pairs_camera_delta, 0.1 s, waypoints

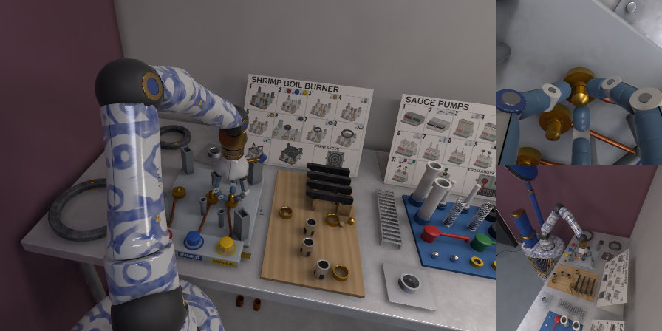R -50 86 931, -6 78 63, -15 61 -78, 21, tips 0 -18 146, 17 6 146, -14 11 146. Base. Camera 701, 6 -78 -62

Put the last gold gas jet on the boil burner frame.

position x=+0 y=+0 z=-1 grip=+2 thumb thumb_x=+0 thumb_y=-2 thumb_z=+0 index index_x=+0 index_y=+3 index_z=+0 middle middle_x=-2 middle_y=-1 middle_z=+0 | base forward=+0 left=+0 turn_left=+0.0
